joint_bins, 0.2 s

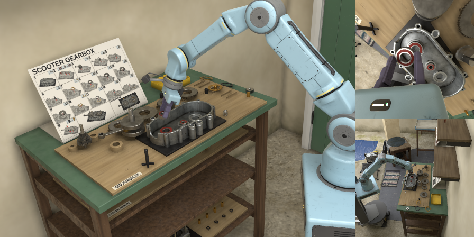R joints 27 39 12 89 5 41 114, 663 -153 135, 38 17 -91, 42 -91 0, 41. Torso joints 491. Camera 289 1115 847, 21 -84 -50, -98 -20 -8

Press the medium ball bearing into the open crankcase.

150 129 136 136 126 124 114 116 129
